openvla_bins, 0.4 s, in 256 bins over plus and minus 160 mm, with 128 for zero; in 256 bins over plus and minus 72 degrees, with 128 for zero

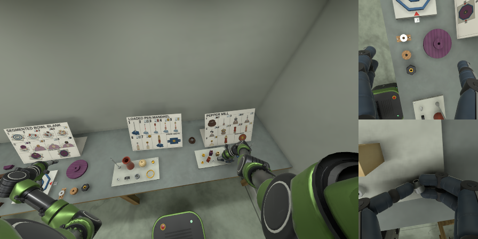R 361 329 1060, 3 63 77, 100 -4 -1, 8, tips 0 -15 127, 12 10 130, -12 10 130. L -731 310 740, -36 51 78, 8 -81 57, 126, tips 0 75 145, 12 -74 147, -12 -74 147. Base. Camera 1037, 0 -64 -77

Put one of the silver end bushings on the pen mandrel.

128 120 119 128 128 128 11 128 128 128 128 129 129 128 128 128 128 128 128 128 128 128 255 128 128 128 128 128 128 128 128 128 128 128 128
